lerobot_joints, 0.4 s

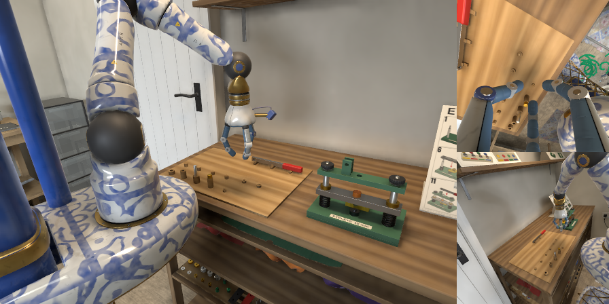R joints -63 32 -75 125 41 53 135, 414 9 151, 1 0 -100, -99 -14 -1, 37, tips 0 -26 146, 23 13 147, -23 13 147. Torso joints 535. Base. Camera -104 -559 464, 59 72 -38, 76 -65 -6
{"j1.pos": -63.3, "j2.pos": 32.4, "j3.pos": -75.2, "j4.pos": 125.3, "j5.pos": 40.6, "j6.pos": 52.8, "j7.pos": 135.5, "grip.pos": 26, "thumb_x.pos": 0.0, "thumb_y.pos": -26.5, "thumb_z.pos": 146.4, "index_x.pos": 23.1, "index_y.pos": 13.2, "index_z.pos": 146.6, "middle_x.pos": -23.1, "middle_y.pos": 13.5, "middle_z.pos": 146.9, "t1.pos": 534.7, "forward.pos": 0.0, "left.pos": 0.0, "turn_left.pos": 0.0}

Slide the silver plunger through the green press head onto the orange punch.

{"j1.pos": -78.1, "j2.pos": 29.2, "j3.pos": -71.5, "j4.pos": 130.2, "j5.pos": 39.3, "j6.pos": 47.0, "j7.pos": 131.9, "grip.pos": 26, "thumb_x.pos": 0.0, "thumb_y.pos": -26.0, "thumb_z.pos": 146.1, "index_x.pos": 22.9, "index_y.pos": 13.0, "index_z.pos": 146.1, "middle_x.pos": -23.1, "middle_y.pos": 13.4, "middle_z.pos": 146.9, "t1.pos": 534.7, "forward.pos": -0.1, "left.pos": 0.0, "turn_left.pos": 0.0}
